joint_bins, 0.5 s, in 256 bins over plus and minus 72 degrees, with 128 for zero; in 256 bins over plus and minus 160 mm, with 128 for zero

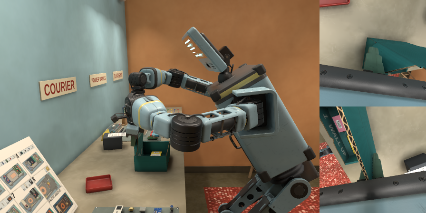R joints 141 10 -99 73 110 -90 -28, 559 -20 213, 1 1 -100, 100 0 1, 2. L joints 115 49 -75 103 94 -77 54, 551 179 151, 18 -38 -91, -3 -93 38, 0. Torso joints 364. Base. Camera 298 1273 494, 11 -98 -16, -99 -11 -4

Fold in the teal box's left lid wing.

128 128 128 128 128 128 128 0 131 130 124 150 105 127 150 0 128 128 128 128
